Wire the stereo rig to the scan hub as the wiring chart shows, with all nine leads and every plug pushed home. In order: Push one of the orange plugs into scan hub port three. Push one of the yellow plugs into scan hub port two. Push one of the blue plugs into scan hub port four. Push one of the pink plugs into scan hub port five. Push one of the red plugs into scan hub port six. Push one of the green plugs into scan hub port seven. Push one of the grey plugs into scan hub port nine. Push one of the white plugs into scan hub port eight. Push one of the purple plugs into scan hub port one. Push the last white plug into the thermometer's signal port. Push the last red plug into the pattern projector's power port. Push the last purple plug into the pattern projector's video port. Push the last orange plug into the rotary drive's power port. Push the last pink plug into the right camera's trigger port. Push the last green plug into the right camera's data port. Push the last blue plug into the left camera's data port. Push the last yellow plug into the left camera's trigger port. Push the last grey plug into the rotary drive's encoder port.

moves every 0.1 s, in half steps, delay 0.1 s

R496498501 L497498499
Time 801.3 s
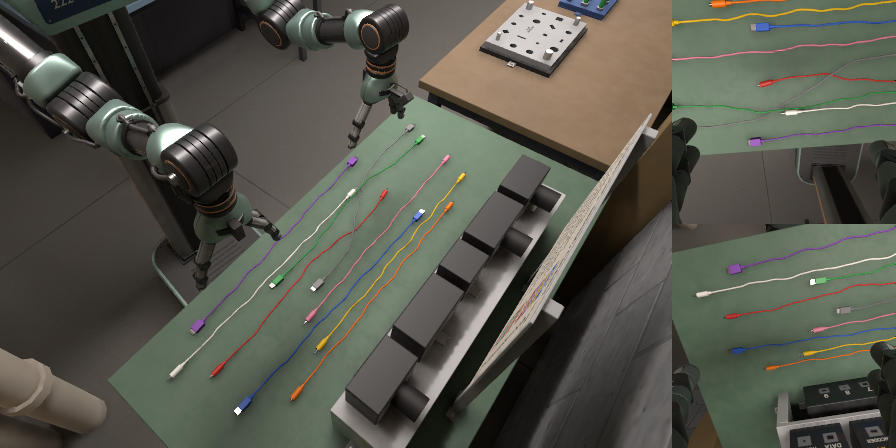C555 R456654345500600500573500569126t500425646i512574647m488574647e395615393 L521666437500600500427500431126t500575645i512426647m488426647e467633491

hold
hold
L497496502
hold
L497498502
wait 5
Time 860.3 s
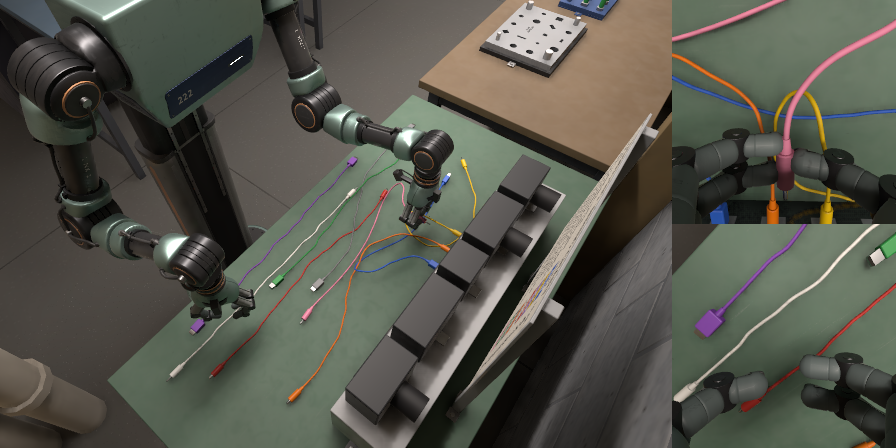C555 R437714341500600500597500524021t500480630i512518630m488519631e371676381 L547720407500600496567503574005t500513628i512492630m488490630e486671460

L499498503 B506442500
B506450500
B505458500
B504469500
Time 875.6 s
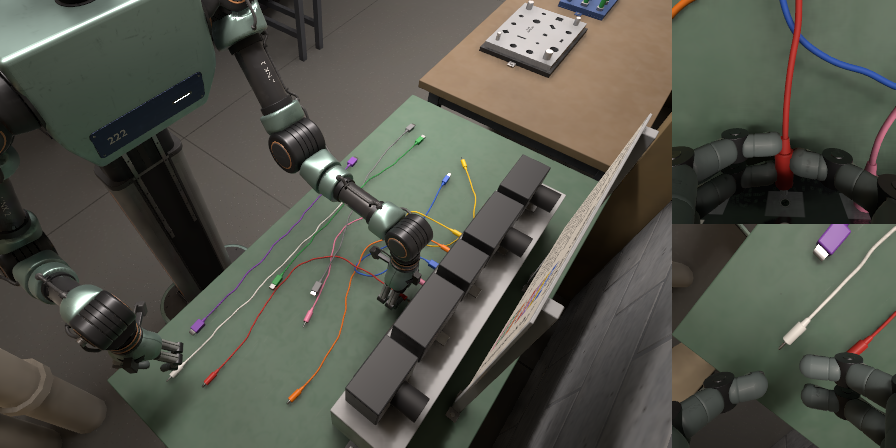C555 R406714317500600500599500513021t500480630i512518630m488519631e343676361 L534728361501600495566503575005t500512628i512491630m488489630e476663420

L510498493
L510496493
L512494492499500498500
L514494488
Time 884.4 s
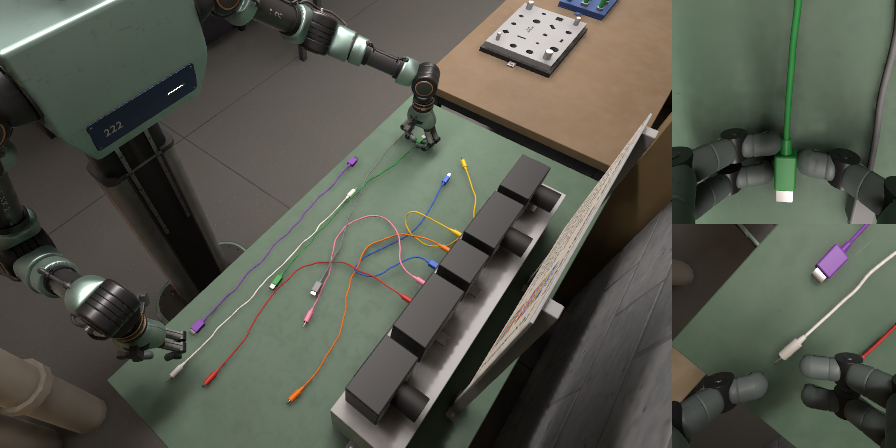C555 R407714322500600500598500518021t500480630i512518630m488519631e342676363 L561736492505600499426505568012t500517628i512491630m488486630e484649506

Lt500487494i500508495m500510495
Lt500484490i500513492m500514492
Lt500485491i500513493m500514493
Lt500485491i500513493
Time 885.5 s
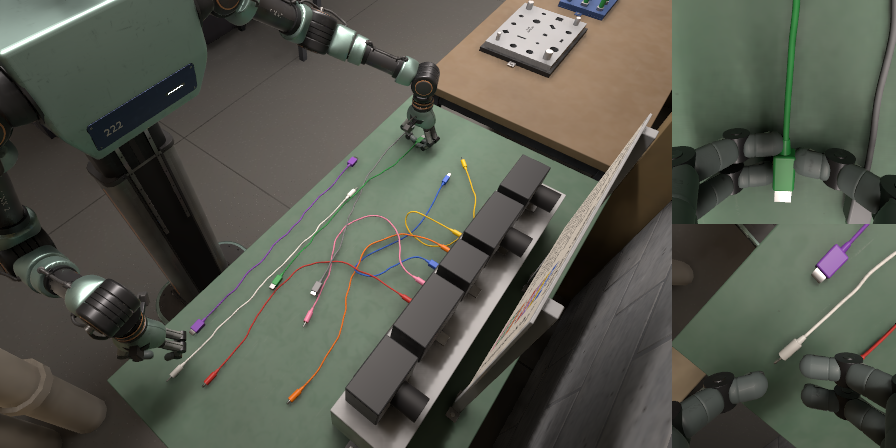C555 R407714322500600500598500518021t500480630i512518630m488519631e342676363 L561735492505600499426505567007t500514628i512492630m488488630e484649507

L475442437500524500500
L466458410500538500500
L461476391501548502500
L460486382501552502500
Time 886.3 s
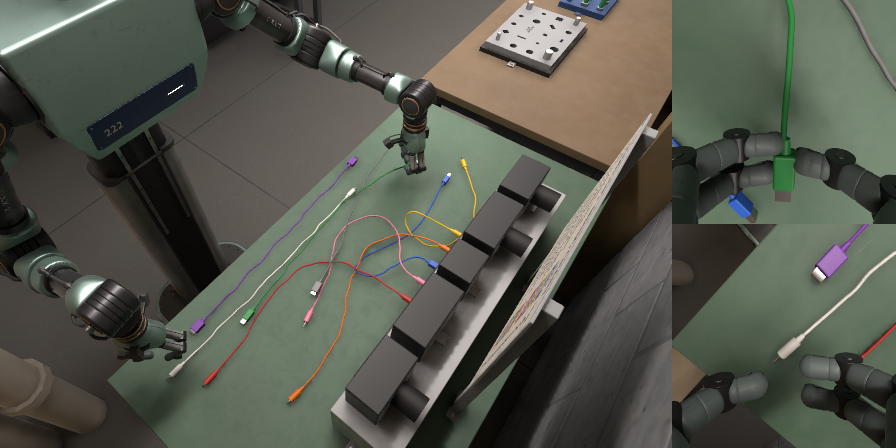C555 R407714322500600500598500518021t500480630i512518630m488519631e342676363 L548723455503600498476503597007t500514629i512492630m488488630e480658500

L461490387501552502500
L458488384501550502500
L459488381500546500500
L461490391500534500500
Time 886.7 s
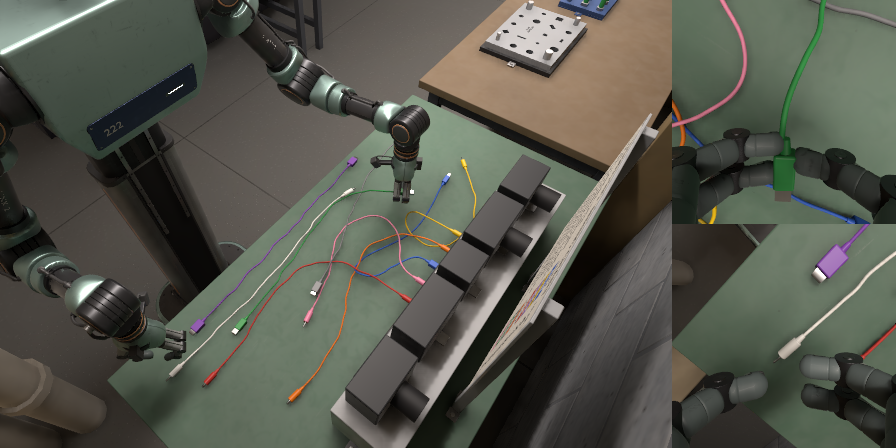C555 R407714322500600500598500518021t500480630i512518630m488519631e341676363 L539721429501600497516503599007t500514629i512492630m488488630e475669478

L464490404500522500500
L474492428502510499500
L485494460
L492498481
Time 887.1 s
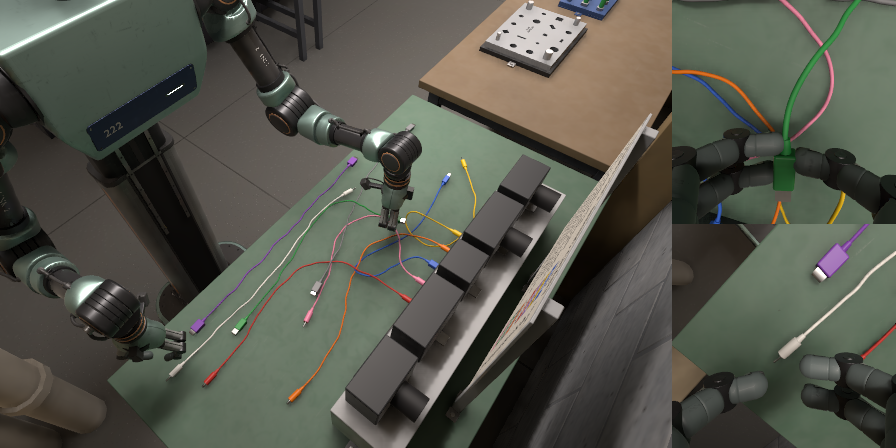C555 R407714322500600500598500518021t500480630i512518630m488519631e341676363 L532719408501600498534502594007t500514629i512492630m488488630e469673458

hold
hold
hold
hold
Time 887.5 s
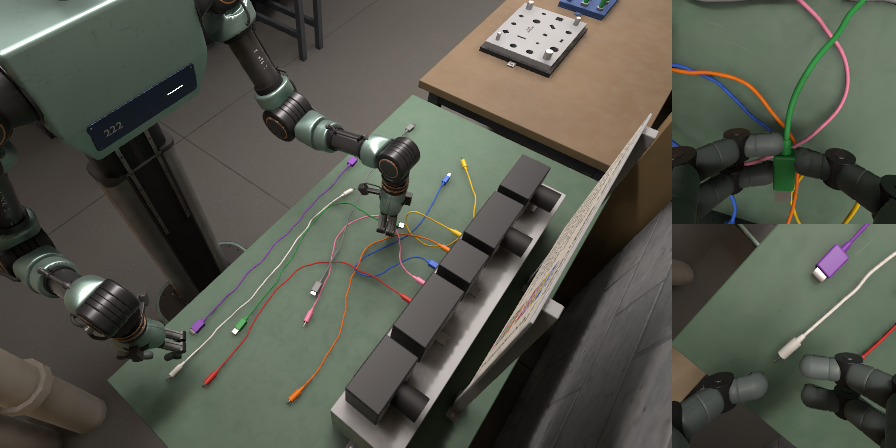C555 R407714322500600500598500518021t500480630i512518630m488519631e341676363 L531719405501600498534502594007t500514629i512492630m488488630e468673455

hold
L499498503
hold
L499498503
hold
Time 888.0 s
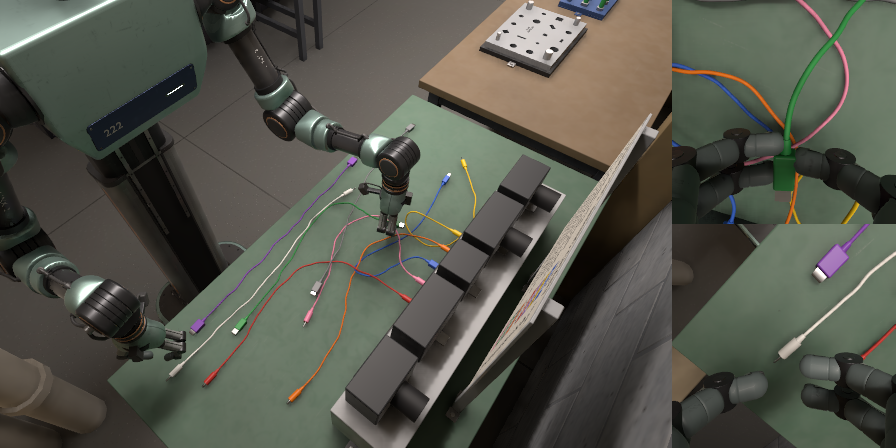C555 R407714322500600500598500518021t500480630i512518630m488519631e341676363 L531719406501600498534502594007t500514629i512492630m488488630e468673456

hold
B500500499
B500500491
B500500475
B500500459
B499500447
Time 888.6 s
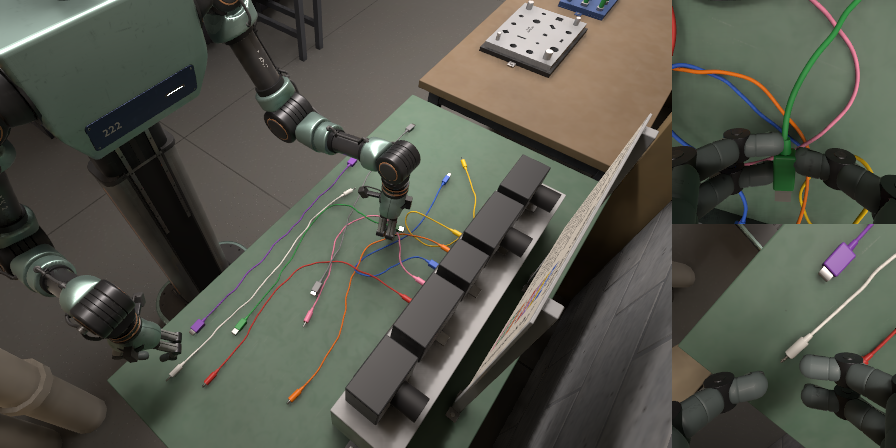C555 R403714322500600500599500515021t500480630i512518630m488519631e339676364 L530720401501600498537502593007t500514629i512492630m488488630e469673453

B499500438
B500501436
B500501439
B499500445
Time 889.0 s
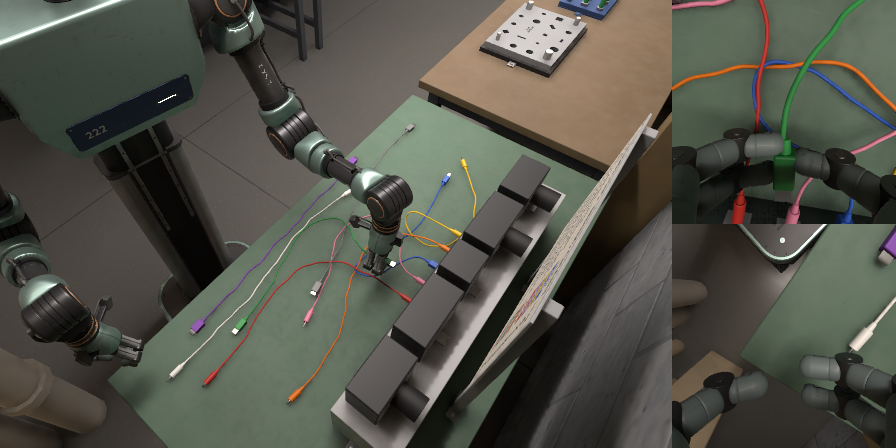C555 R383714321500600500600500497021t500480630i512518630m488519631e328676374 L523719376501600498553502585007t500514629i512492630m488488630e472673438

B499500459
B500500477
hold
hold
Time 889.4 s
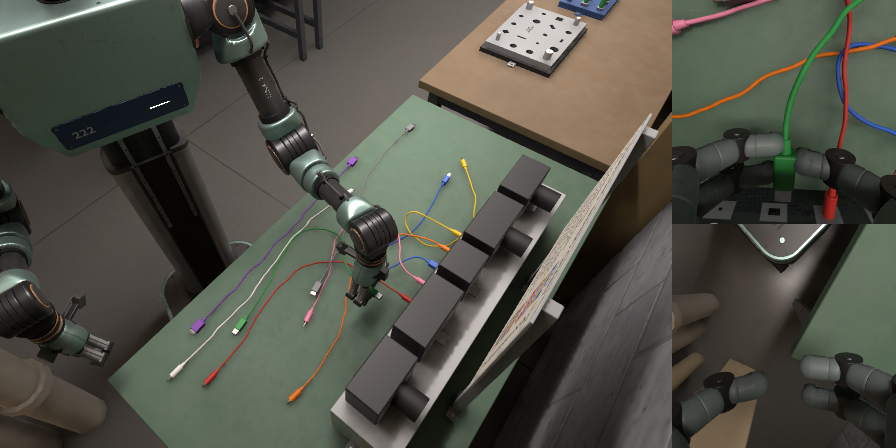C555 R369714322500600500599500484021t500480630i512518630m488519631e322676382 L514719359500600498564501577007t500514629i512492630m488488630e473673427

L501500502498500501500
hold
hold
hold
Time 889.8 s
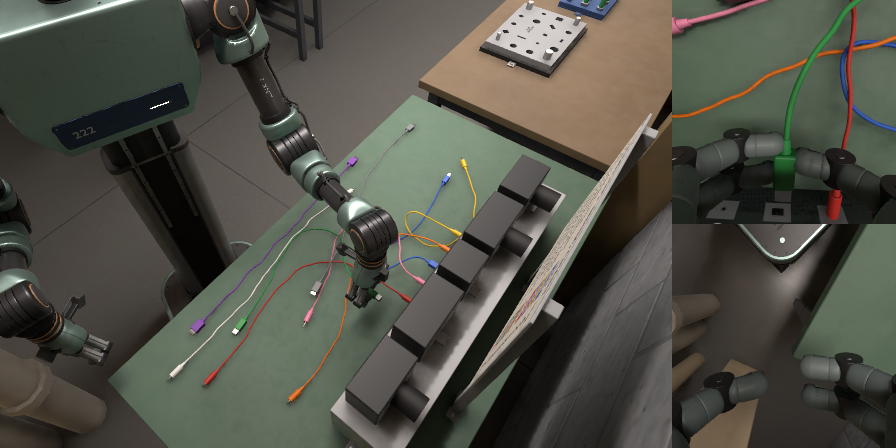C555 R370714322500600500599500484021t500480630i512518630m488519631e322676382 L515720359500600497564502577007t500514629i512492630m488488630e473673427

hold
L501504494
L507512486
L519526478
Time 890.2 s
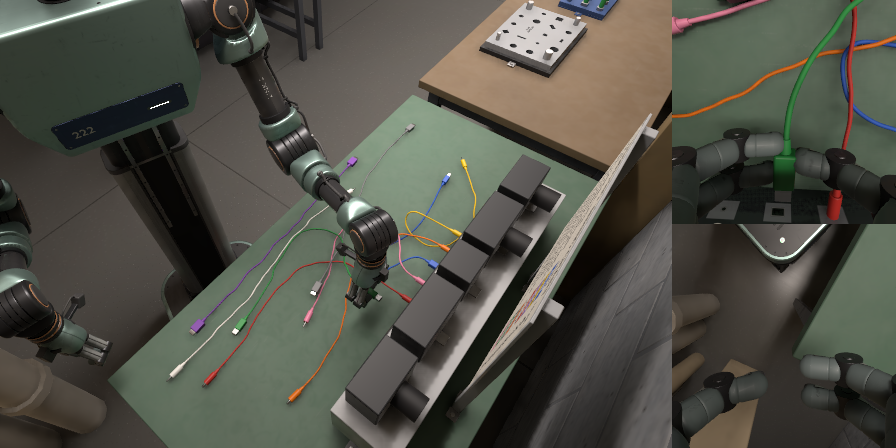C555 R370714322500600500599500484021t500480630i512518630m488519631e322676382 L515720359500600497564502577007t500514629i512492630m488488630e473673427

L527538475500502500500
L526532481
L517520489
L507510496
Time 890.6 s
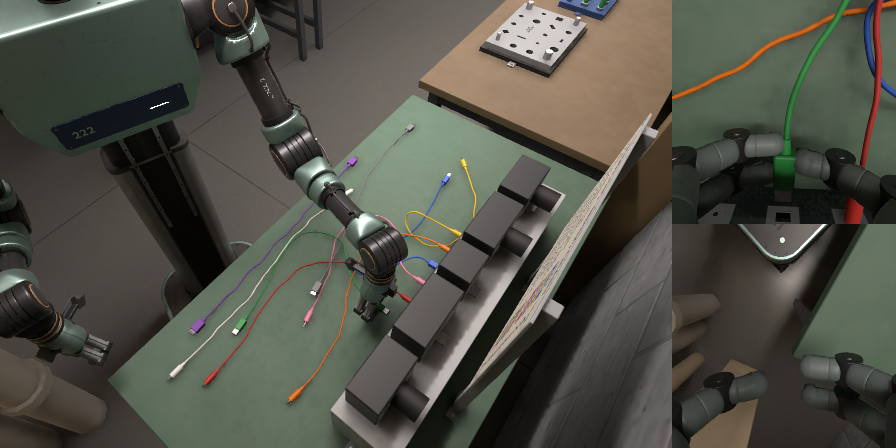C555 R370714322500600500599500484021t500480630i512518630m488519631e322676382 L520727353500600498564502577007t500514629i512492630m488488630e475670421

hold
hold
hold
hold
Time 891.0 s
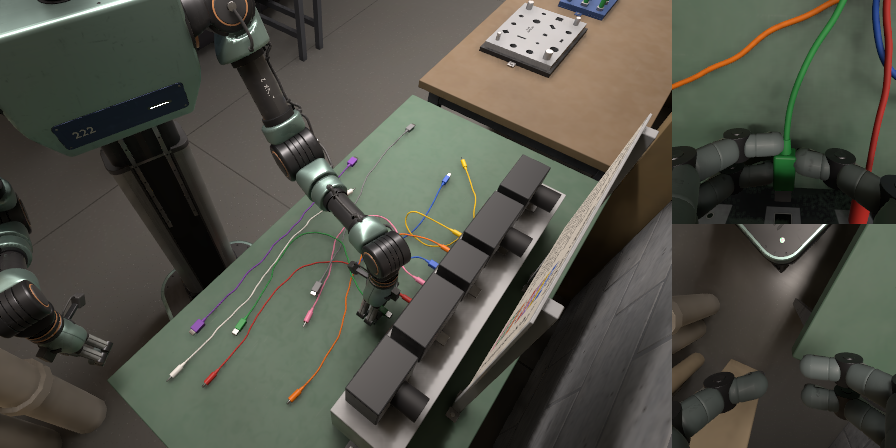C555 R370714322500600500599500484021t500480630i512518630m488519631e322676382 L521728353500600497564502577007t500514629i512492630m488488630e476670420

L507498496501500497500
L513496491502498496500
L515496490501498497500
L513498491
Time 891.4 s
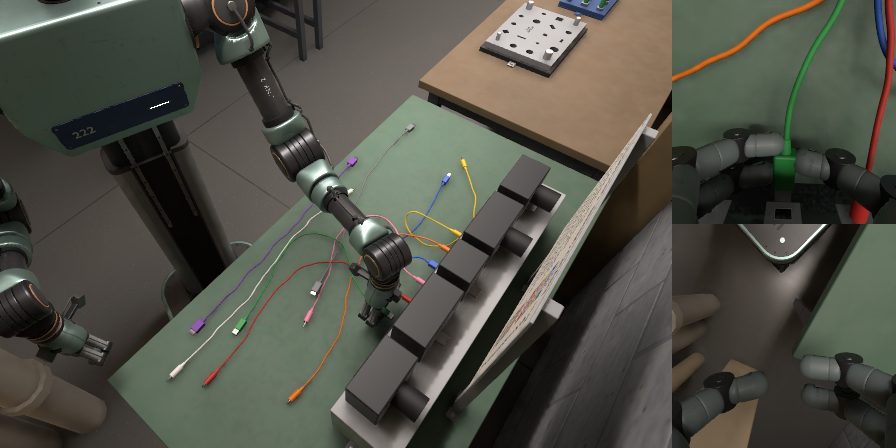C555 R370714322500600500599500484021t500480630i512518630m488519631e322676382 L522728352501600498564501577007t500514629i512492630m488488630e476669418

L512498492
L512498492
L513496491
L512496492
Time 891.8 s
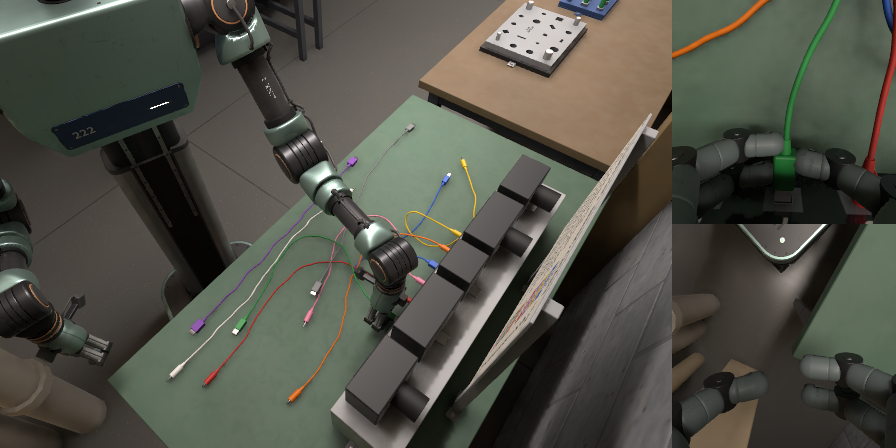C555 R370714322500600500599500484021t500480630i512518630m488519631e322676382 L525728349502600498564501577007t500514629i512492630m488488630e478667416

L514494488
L517494486
L519492485
L522490483
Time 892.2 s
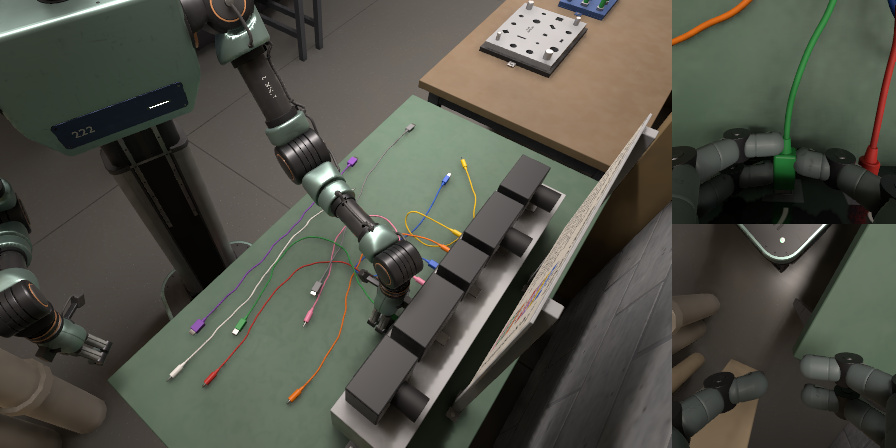C555 R369714323500600500599500484021t500480630i512518630m488519631e322676382 L527729348501600499564501577007t500514629i512492630m488488630e480665413

L520490487
hold
L515490490
L508492494
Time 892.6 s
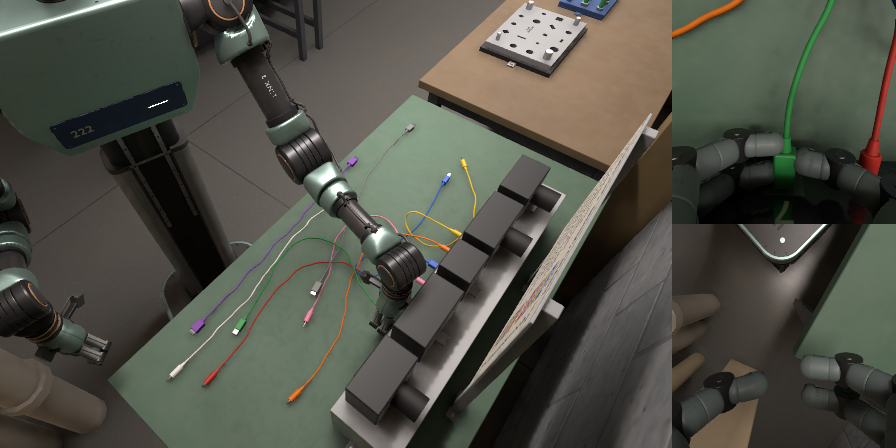C555 R369714323500600500599500484021t500480630i512518630m488519631e322676382 L528728347501600499564501577007t500514629i512492630m488488630e481664412

L504494499
L501496502
L501496502
hold
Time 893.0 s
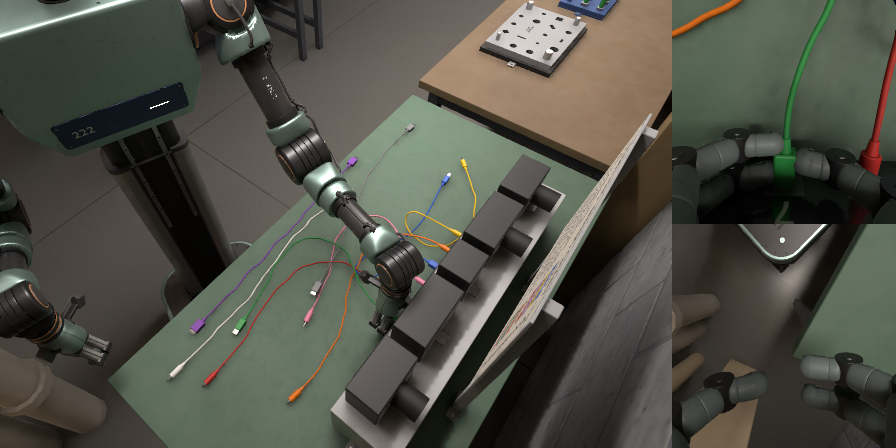C555 R370714322500600500599500484021t500480630i512518630m488519631e322676382 L527728347502600498564501577007t500514629i512492630m488488630e480665413

hold
L500496500t500485491i500512493m500514493
Lt500492495i500503497m500506496
L499496503t500502500i500493500m500497499
L499494503t500505501i500490500m500494500
L493486504500506500500t500506501i500490501m500494500
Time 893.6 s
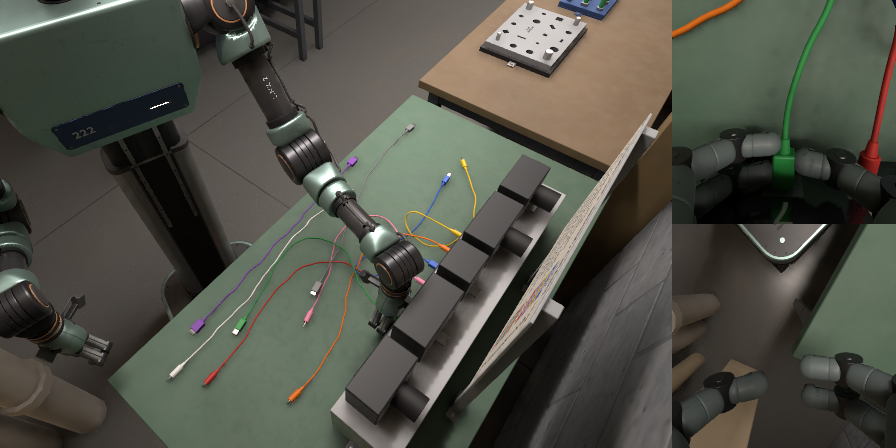C555 R370714322500600500599500484021t500480630i512518630m488519631e322676382 L527728348502600498564501577011t500515629i512489630m488486630e480665414

L488478511500514500500
L476470521500528500500t500502500i500498500m500498500
L465466531498544501500
L452474537499554503500
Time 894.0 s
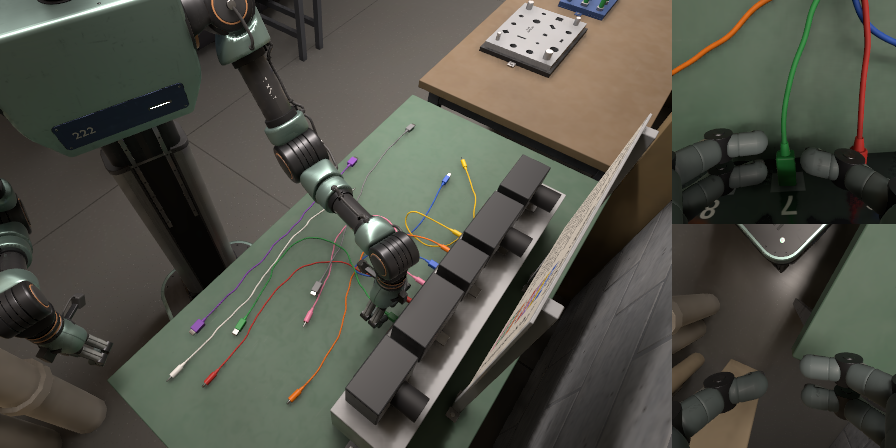C555 R370714322500600500599500484021t500480630i512518630m488519631e322676382 L524723350502600497575501566022t500520630i512481631m488481631e478667417

L444480542499560503500t500499500
L437488539499562503500
L435492536501564502500
L433496533501562502500
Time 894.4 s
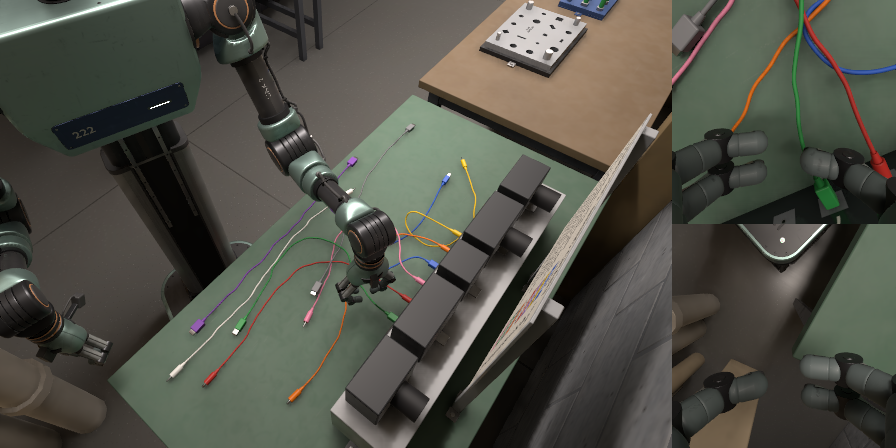C555 R370714322500600500599500484021t500480630i512518630m488519631e322676382 L511720359499600496597502526021t500519630i512481630m488481631e472673427

L435498532501562502500
L432502531501564504500
L431504529502562503500
L431510529501558502500
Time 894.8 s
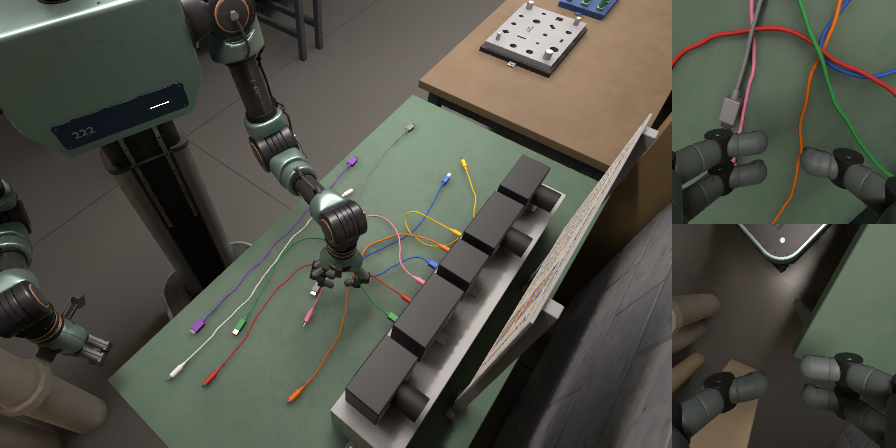C555 R370714322500600500599500484021t500480630i512518630m488519631e322676382 L497720366496600498598504478021t500519630i512481630m488481631e461677433

L437518528501550502500
L454522521501532502500
L474520512500514500500
L489512505
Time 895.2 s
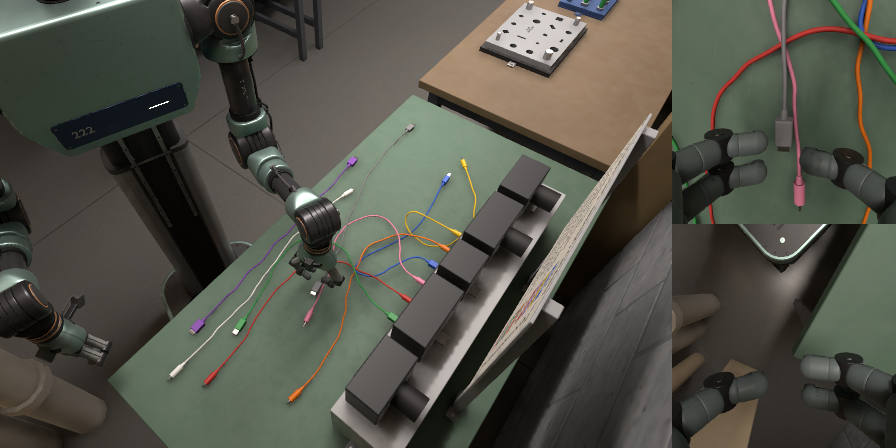C555 R369714322500600500599500484021t500480630i512518630m488519631e322676382 L485724370495600500587505450021t500519630i512481630m488481631e448679437

hold
hold
hold
L502508503500496500500t500502500i500498500m500498500
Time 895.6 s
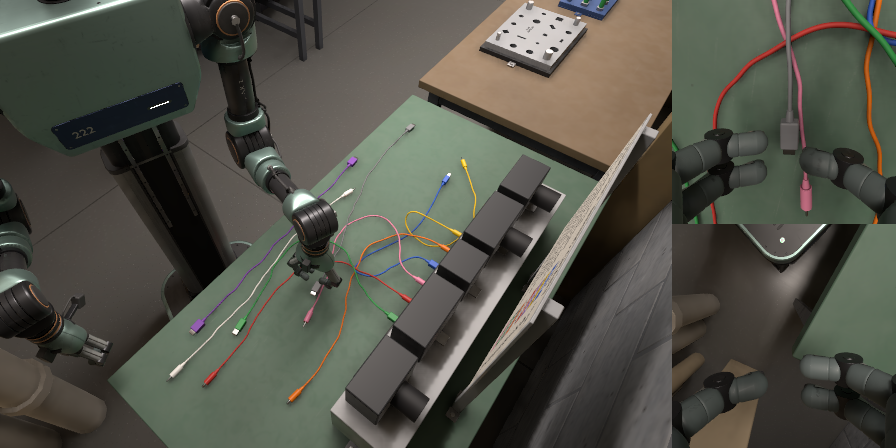C555 R370714322500600500599500484021t500480630i512518630m488519631e322676382 L484725371495600500586505449021t500519630i512481630m488481631e446679437

L504520507
L506536506500496500500t500502500m500499500
L506548506500496500500
L503542505
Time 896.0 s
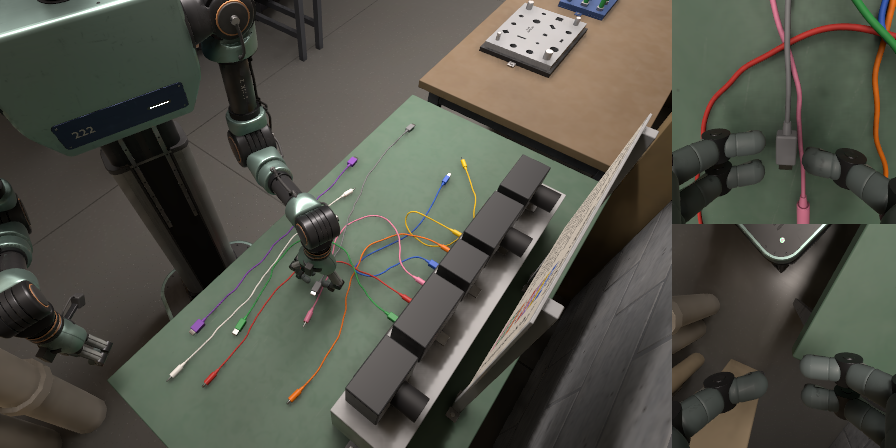C555 R370714322500600500599500484021t500480630i512518630m488519631e322676382 L485731371495600500588505452025t500521630i512480630m488480631e447679439

L499528503
hold
L499502503
hold
